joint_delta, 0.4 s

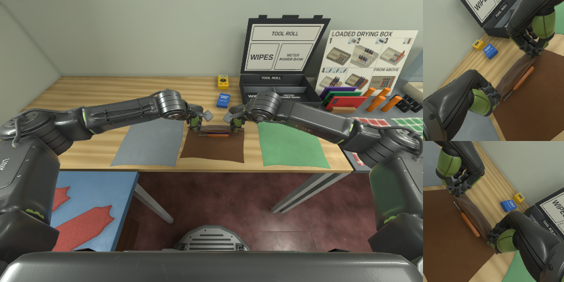R joints 72 40 -78 108 -132 68 -131, 518 -93 50, 2 1 -100, 93 37 3, 0, tips 15 38 125, 21 48 125, 5 46 125, -13 47 122, -27 49 109. L joints 79 34 -87 106 49 -66 58, 521 59 51, 2 -2 -100, -94 34 -3, 0, tips 14 -35 123, 21 -46 124, 5 -44 123, -12 -47 122, -27 -49 109. Torso joints 343. Base. Head 0 52. Camera 98 0 504, 61 0 -79, 0 -100 0

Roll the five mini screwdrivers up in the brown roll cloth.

R483511492529476500522501t506542476i497477488m501489494r500500500l500500500 L483508494529474494523500t506466483i496521488m500508495r500499500l500500500 B500500500
